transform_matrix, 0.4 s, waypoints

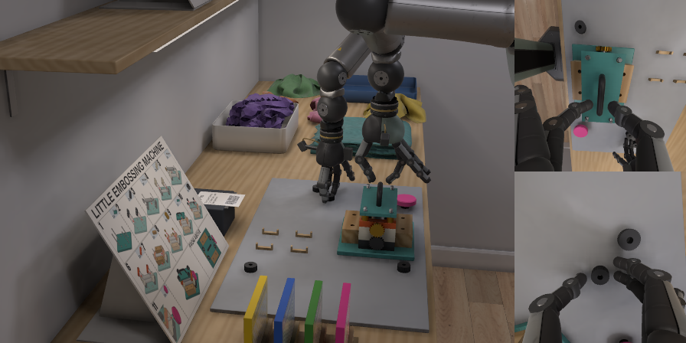R 521 -223 29, 0 0 -100, -28 -96 0, 40, tips 0 -29 145, 23 28 146, 0 28 147, -23 103 129. L 384 6 172, -1 -2 -100, 100 1 -1, 21, tips 0 20 145, 23 -100 132, 0 -18 147, -23 -100 132. Base. Camera 337 1568 765, 19 -92 -35, -98 -21 -1
right matrix: 0.960 -0.280 -0.003 0.521 -0.280 -0.960 0.000 -0.223 -0.003 0.001 -1.000 0.029; gripper: 0.040; thumb: 0.000 -0.029 0.145; index: 0.023 0.028 0.146; middle: 0.000 0.028 0.147; ring: -0.023 0.103 0.129
left matrix: -0.009 1.000 -0.009 0.384 1.000 0.009 -0.019 0.006 -0.019 -0.009 -1.000 0.172; gripper: 0.021; thumb: 0.000 0.020 0.145; index: 0.023 -0.100 0.132; middle: 0.000 -0.018 0.147; ring: -0.023 -0.100 0.132
base: 0.000 0.000 0.000

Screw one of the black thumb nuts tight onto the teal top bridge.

right matrix: 0.960 -0.280 -0.003 0.521 -0.280 -0.960 0.000 -0.223 -0.002 0.001 -1.000 0.027; gripper: 0.036; thumb: 0.000 -0.026 0.145; index: 0.023 0.025 0.146; middle: 0.000 0.024 0.147; ring: -0.023 0.102 0.128
left matrix: -0.009 1.000 -0.009 0.384 1.000 0.008 -0.019 0.005 -0.019 -0.009 -1.000 0.172; index: 0.023 -0.103 0.128; ring: -0.023 -0.104 0.128
